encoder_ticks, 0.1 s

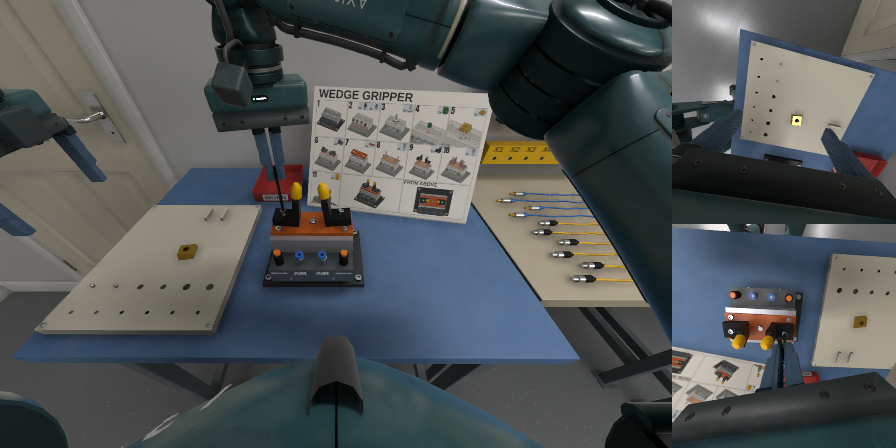R joints 113 -4 -84 70 -70 101 -119, 418 94 1070, 2 1 -100, -28 96 0, 4. L joints 144 74 -119 107 111 -108 -57, 366 385 1059, 1 0 -100, 100 1 1, 110. Torso joints 311. Base. Head 0 43. Camera 112 0 1245, 73 0 -68, 0 -100 0
3338,2004,1091,2843,1252,3197,692,4,3692,2889,694,3263,3305,817,1399,110,311,0,0,2048,2049,2537

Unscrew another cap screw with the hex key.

3313,2006,1119,2843,1221,3218,378,0,3691,2888,694,3262,3305,817,1398,110,311,0,0,2048,2049,2537
